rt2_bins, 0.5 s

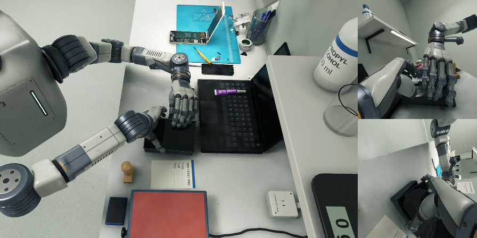R 315 272 40, 34 34 -88, -83 54 -11, 96, tips 14 -19 118, 21 125 111, 4 102 125, -12 109 120, -28 106 101. L 327 322 68, 44 -69 -57, -63 22 -75, 29, tips 16 -26 124, 21 -70 126, 4 -70 125, -13 -70 122, -27 -73 109. Camera 651 -15 775, -37 42 -83, 70 71 4

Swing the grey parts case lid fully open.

0 137 73 186 128 128 128 0 128 124 126 128 123 132 128 143 122 128 136 123 128 136 122 129 127 130 131 130 130 174 127 129 128 128 128 128 128 128 128 128 128 128 128 128 128
